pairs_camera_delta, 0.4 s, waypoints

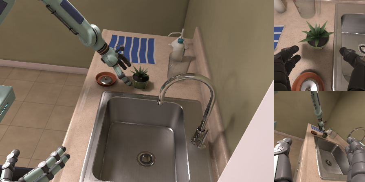R -300 194 777, 26 -56 78, 93 -7 -36, 152, tips 0 -92 177, 15 90 178, -15 90 178. L -50 -90 1314, 57 56 60, 12 66 -74, 118, tips 0 71 177, 15 -69 178, -15 -69 178. Camera 1055, 8 -75 -66

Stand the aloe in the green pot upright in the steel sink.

R: position x=+1 y=+0 z=+0 | L: position x=+38 y=+22 z=+28 grip=-11 thumb thumb_x=+0 thumb_y=-7 thumb_z=+0 index index_x=+0 index_y=+6 index_z=+0 middle middle_x=+0 middle_y=+5 middle_z=+0
